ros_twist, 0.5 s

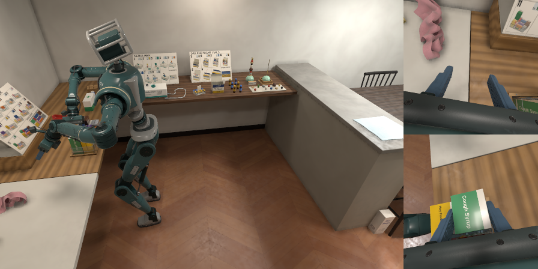R 336 113 920, -1 61 -79, 100 2 0, 57. L 411 349 993, 63 -9 -77, -14 -99 0, 66. Base. Camera -227 1397 1776, -14 -80 -58, -99 16 1

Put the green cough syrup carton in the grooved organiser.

right_twist: {linear: {x: 0.000, y: 0.001, z: -0.001}, angular: {x: -0.01, y: -0.01, z: 0.00}}
right_gripper: {position: 0.108}
left_twist: {linear: {x: 0.000, y: 0.000, z: 0.000}, angular: {x: 0.00, y: 0.00, z: 0.00}}
left_gripper: {position: 0.066}
cmd_vel: {linear: {x: 0.000, y: 0.000}, angular: {z: 0.000}}
